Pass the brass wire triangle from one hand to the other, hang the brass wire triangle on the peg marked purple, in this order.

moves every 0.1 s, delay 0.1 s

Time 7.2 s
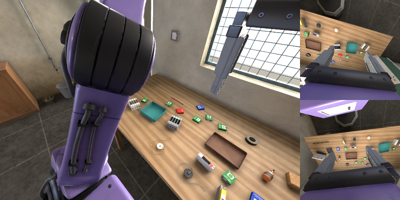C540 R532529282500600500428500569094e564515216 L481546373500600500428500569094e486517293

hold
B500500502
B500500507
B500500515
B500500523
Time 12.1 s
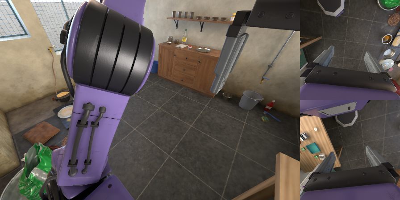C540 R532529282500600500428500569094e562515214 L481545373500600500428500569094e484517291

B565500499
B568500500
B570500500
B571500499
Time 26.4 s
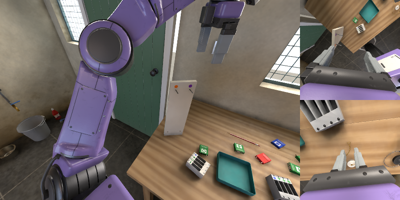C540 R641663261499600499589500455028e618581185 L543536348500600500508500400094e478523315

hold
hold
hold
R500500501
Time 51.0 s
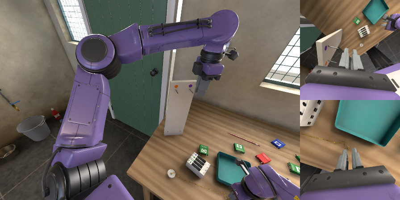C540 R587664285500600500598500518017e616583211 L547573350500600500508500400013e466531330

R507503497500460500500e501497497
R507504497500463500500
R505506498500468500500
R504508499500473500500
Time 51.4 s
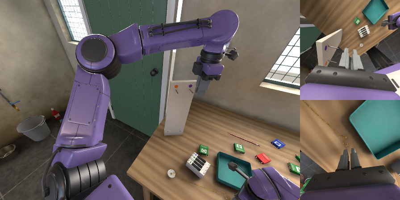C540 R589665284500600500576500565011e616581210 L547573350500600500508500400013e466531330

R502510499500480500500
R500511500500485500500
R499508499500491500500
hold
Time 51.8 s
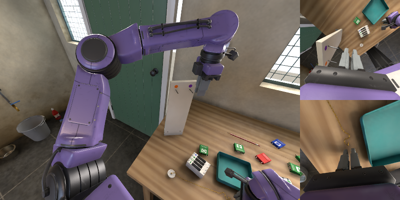C540 R590669284500600500555500584011e616581210 L547573350500600500508500400013e466531330

hold
R500500500
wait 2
R500502501
R500504501
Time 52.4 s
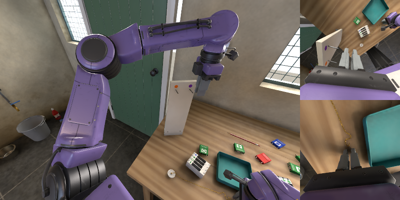C540 R590670284500600500552500586011e616582210 L547573350500600500508500400013e466531330

R499505501
R499505501
R500505501
R500506500
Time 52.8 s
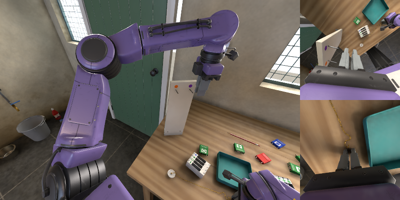C540 R590671284500600500552500586011e616582211 L547573350500600500508500400013e466531330

R500500500
hold
hold
hold
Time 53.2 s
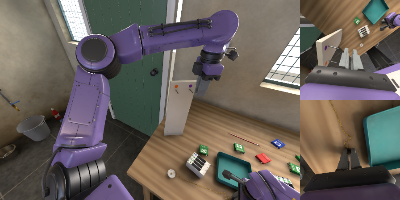C540 R590671284500600500552500586011e616582211 L547573350500600500508500400013e466531330

hold
hold
R498500501
R496500502
R496500502
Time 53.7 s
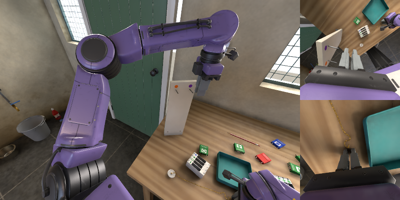C540 R590671284500600500552500586011e616582212 L547573350500600500508500400013e466531330

hold
R499500500
R499500500500500500489
hold
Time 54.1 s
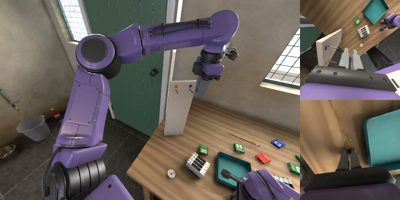C540 R589671285500600500552500586011e616583212 L547573350500600500508500400013e466531330

R500500500
hold
hold
hold
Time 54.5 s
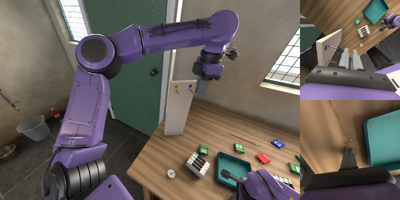C540 R589671285500600500552500586000e616583212 L547573350500600500508500400013e466531330

R490482505502505500500 L500500500500494500500
R479464510505510500500 L500500499500488500500
R469452515508515501500 L499500499500484500500
R464453516509518501500 L498499499500483500500
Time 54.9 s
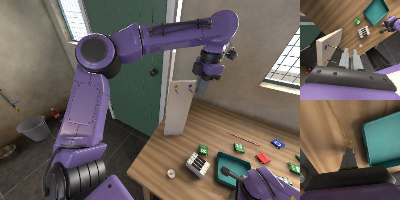C540 R585665286500600503556498583000e615580212 L547574350500600500515500401013e466531329

R461456518511522501500 L499499499500482500500
R459458519512524502500 L500500500500481500500
R457459520513524502500 L500500500500481500500
R456459521513524503500e492495521 L500500499500481500500
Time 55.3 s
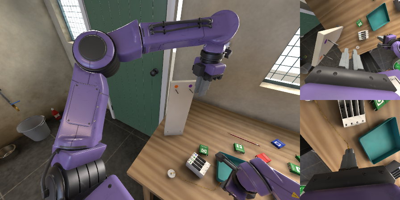C540 R572649293501599516576489564000e615575215 L547573349500600500537500407013e467529327

R455459521514523504500e491494522 L500500499500482500500
R456459522515523505500e488492525 L499500499500482500500
R456459523516521505500e486490527 L499499499500482500500
R456458523517520505500 L499499499500481500500
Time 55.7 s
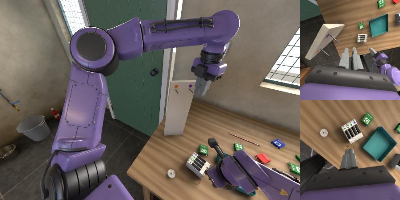C540 R556633301505595532592483536000e611572223 L547573349500600500558500418013e467527325

R457458523518519506500 L500500499500482500500
R459458524518517506500 L500500499500482500500
R463460525519516506500 L500500499500483500500
R469462525519514505500 L500500500500484500500
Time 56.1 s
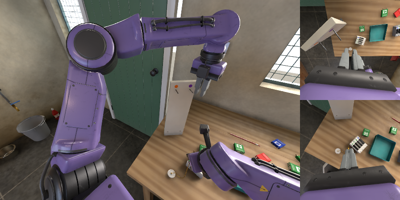C540 R540618309509586551598485509000e604567234 L547573349500600500575500434013e467525322

R479465525520511504500 L499500500500486500500
R488469526521508503500 L499500499500487500500
R499472527522506502500 L500500499501488500500
R507475528523504500500 L501501499501490500500
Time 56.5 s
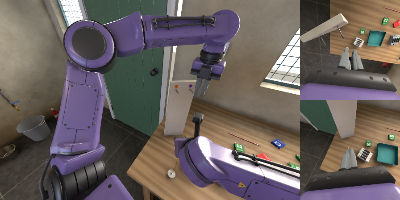C540 R531605319514572569599490490000e597563241 L546573349500600500587500450013e468523320

R513478528524503499500 L501501499500491500500
R516479528524502498500 L500501500500491500500
R518479528524501498500 L499500500500491500500
R518479528523501498500 L500500500500491500500
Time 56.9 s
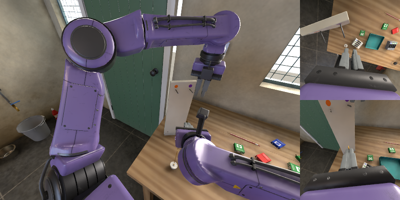C540 R534596329518548586598494483000e597563241 L546574349500600500592500462013e468522319

R518479527523501498500 L500500499500492500500
R518479527524501498500 L500501500500492500500
R518479526524501498500 L500501500500492500500
R516480524523501498500 L500501500500492500500
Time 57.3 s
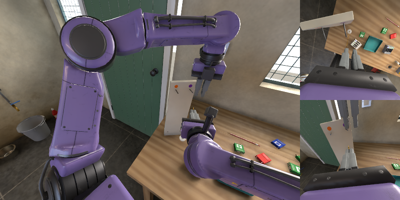C540 R541588340520521596598497480000e599567240 L546574349500600500596500472013e468522318

R511486516515501499500 L500500499500494500500
hold
R501498501502500500500
hold
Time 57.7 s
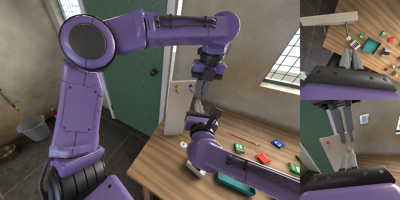C540 R546583346521501598598500479000e599571241 L546574348500600500598500480013e468521316

hold
hold
hold
L500500501
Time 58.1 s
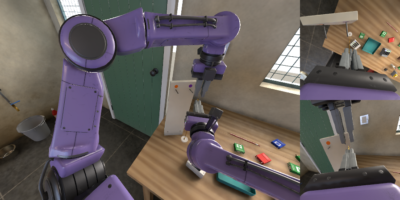C540 R546583346521500598598500479000e599571241 L546574348500600500598500480013e468521317

hold
hold
hold
hold
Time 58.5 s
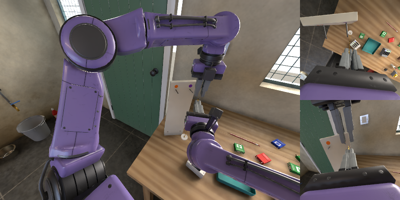C540 R546583346521500598598500479000e599571241 L546574349500600500598500480013e469521317

hold
hold
hold
hold
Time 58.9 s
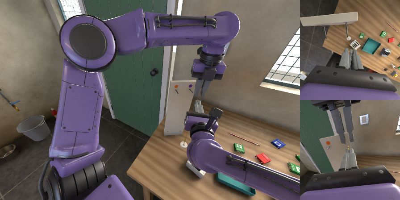C540 R546583346521500598598500479000e599571241 L546574349500600500598500480013e469521317

hold
hold
L500503500
L500507500
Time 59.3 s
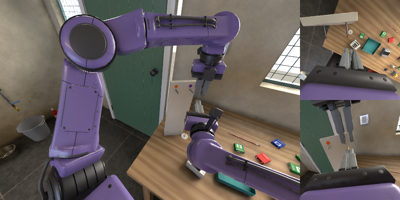C540 R546583346521500598598500479000e599571241 L546574349500600500598500480013e469521317

L500509500
L500509499
hold
hold
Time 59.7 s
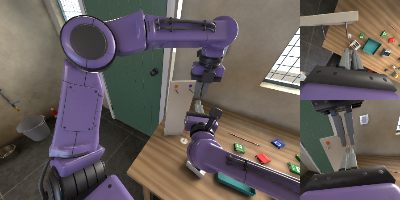C540 R546583346521500598598500479000e599571241 L546577349500600500598500480013e468521317

L500500500
hold
hold
hold
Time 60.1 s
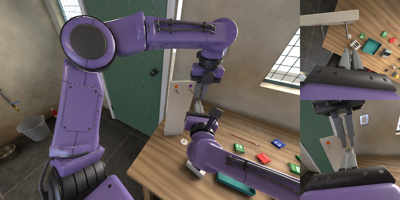C540 R546583346521500598598500479000e599571241 L546577349500600500598500480013e468521317

L500500500500500500487
hold
hold
hold
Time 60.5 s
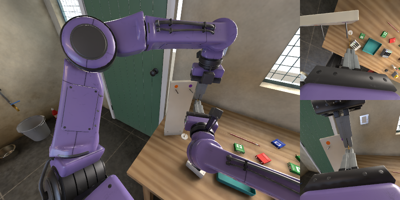C540 R546583346521500598598500479000e599571241 L546578349500600500598500480000e468522317

hold
hold
hold
hold
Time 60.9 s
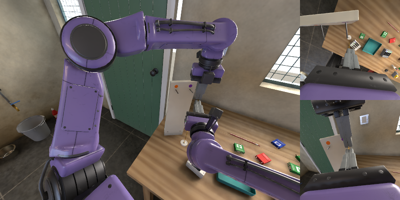C540 R546583346521500598598500479000e599571241 L546578349500600500598500480000e468522317

R500500500500500500520
hold
hold
hold
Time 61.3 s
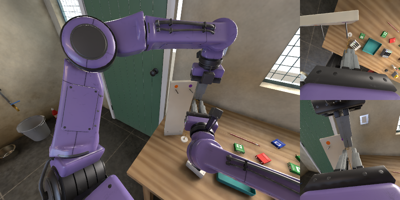C540 R546583346521500598598500479020e599571241 L546578349500600500598500480000e468522317

R500500497500500500515
R499501492 L500500500500501500500
R498502488501500500500 L500500500500502500500
R498502487 L500499500500504500500
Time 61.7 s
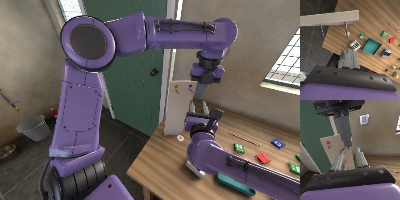C540 R546583345521500598598500479035e600571240 L546578349500600500598500479000e468522317

R498503489501499500503 L500499501499507500500
R498504492501497500500 L501500503499512499500
R499505495502496500503 L501501504499516499500
R500506498503495500500 L501500505499521499500
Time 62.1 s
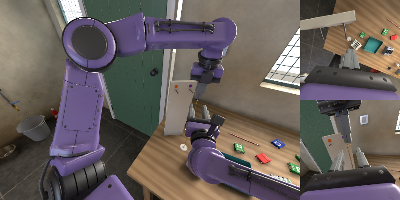C540 R545584341519499598598500481038e601571239 L546577349500600499596500471000e468522319

R501507500504495500504 L501500506498524499500
R501508502504494499500 L502500506498527498500
R501508503504494499504 L502500508498529498500
R502508503504493500500 L502501508498529498500
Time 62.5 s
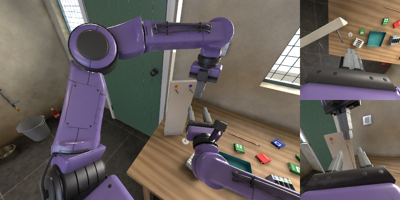C540 R545586341513495599599500487045e604575237 L547578351501600497583497444000e468526323

R501508502504493500504 L501501507498529498500
R502508502504493500500 L502501506498529498500
R501508502504493500503 L502500506498529498500
R501508503504493500500 L501500507498529498500
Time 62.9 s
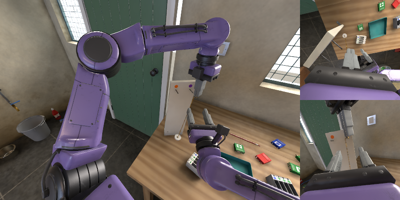C540 R545589342504490599600501496053e606579234 L548578354502600494556494418000e468530328

R502509503504493500504 L501500507498529498500
R501508503504493499500 L501500507498530498500
R501507502504494499500 L501501506499526499500
R501504501 L501500504499516499500
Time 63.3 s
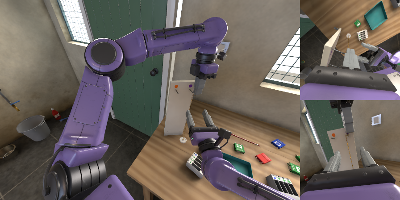C540 R546593343495485599600500505060e607584231 L548578356502600490522490403000e469534332

L500500501500506500500
hold
hold
hold
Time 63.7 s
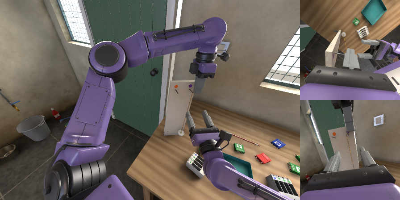C540 R546594343493483598600500507060e608586231 L548578357501599490508490401000e470536333

hold
hold
hold
hold
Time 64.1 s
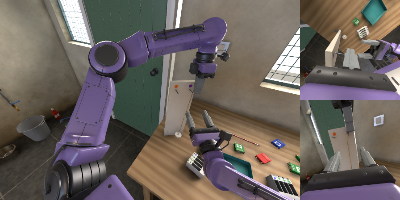C540 R546594343493483598600500507060e608586231 L548578357501599490508490401000e470536333

hold
hold
hold
hold
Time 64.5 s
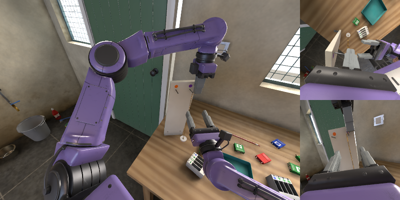C540 R546594343493483598600500507060e608586231 L548578357501599490508490401000e470536333

hold
hold
hold
hold
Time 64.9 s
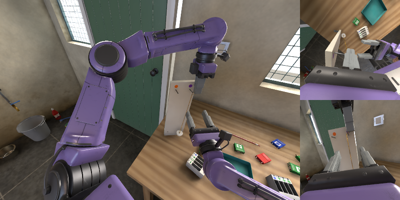C540 R546594343493483598600500507060e608586231 L548578357501599490508490401000e470536333

hold
hold
hold
hold
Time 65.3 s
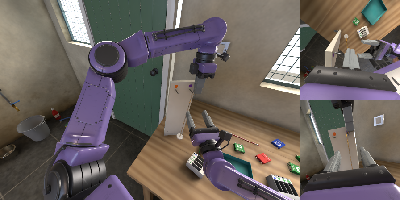C540 R546594343493483598600500507060e608586231 L548578357501599490508490401000e470536333

hold
hold
hold
hold
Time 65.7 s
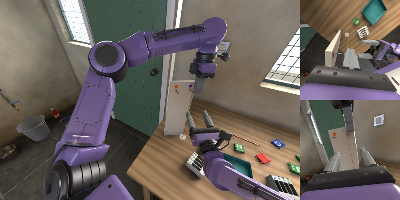C540 R546594343493483598600500507060e608586231 L548578357501599490508490401000e470536333

hold
hold
hold
hold
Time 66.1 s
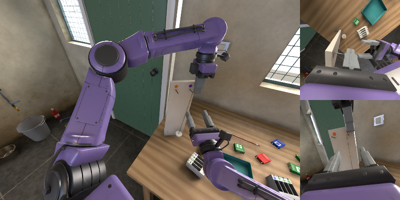C540 R546594343493483598600500507060e608586231 L548578357501599490508490401000e470536333

hold
hold
hold
hold
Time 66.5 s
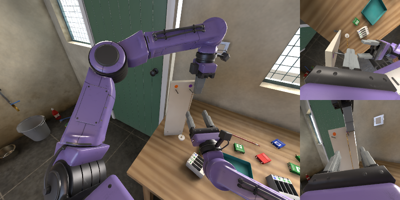C540 R546594343493483598600500507060e608586231 L548578357501599490508490401000e470536333

hold
hold
hold
hold
